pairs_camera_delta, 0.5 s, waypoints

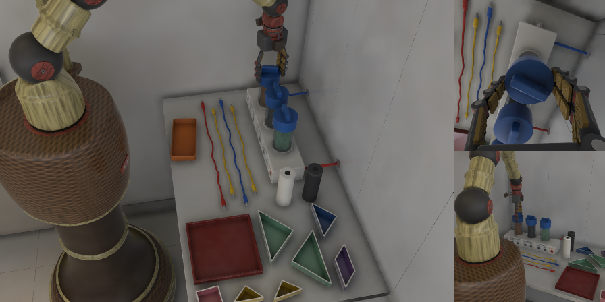R 150 -272 1642, 2 66 75, 87 -38 32, 78. Camera 1273, 0 -66 -75

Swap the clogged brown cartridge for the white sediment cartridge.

position x=-3 y=-1 z=+2 rotation rx=-1.1 ry=-40.2 rz=-45.6 grip=-10
